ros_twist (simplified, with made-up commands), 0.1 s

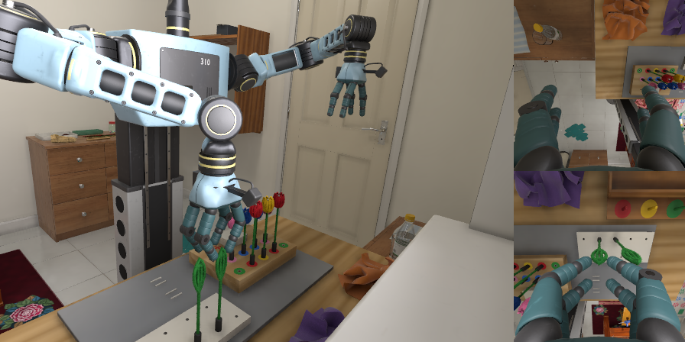R 464 -219 190, 0 0 -100, 1 -100 0, 19, tips 19 -18 131, 19 18 131, -19 17 131, -19 -18 131. L 428 315 405, 0 0 -100, 0 -100 0, 112, tips 19 66 131, 19 -66 131, -19 -66 131, -19 66 131. Base. Camera 825 -554 465, -61 74 -27, 76 65 7

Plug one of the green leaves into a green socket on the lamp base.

right_twist: {linear: {x: 0.000, y: 0.000, z: 0.000}, angular: {x: 0.00, y: 0.00, z: 0.00}}
right_gripper: {position: 0.003}
right_thumb: {thumb_x: 0.010, thumb_y: 0.031, thumb_z: -0.012}
right_index: {index_x: 0.000, index_y: -0.043, index_z: -0.011}
right_middle: {middle_x: 0.000, middle_y: -0.046, middle_z: -0.016}
right_ring: {ring_x: 0.000, ring_y: 0.055, ring_z: -0.011}
left_twist: {linear: {x: 0.000, y: 0.000, z: 0.000}, angular: {x: 0.00, y: 0.00, z: 0.00}}
left_gripper: {position: 0.112}
left_thumb: {thumb_x: 0.000, thumb_y: 0.000, thumb_z: 0.000}
left_index: {index_x: 0.000, index_y: 0.000, index_z: 0.000}
left_middle: {middle_x: 0.000, middle_y: 0.000, middle_z: 0.000}
left_ring: {ring_x: 0.000, ring_y: 0.000, ring_z: 0.000}
cmd_vel: {linear: {x: 0.000, y: 0.000}, angular: {z: 0.00}}
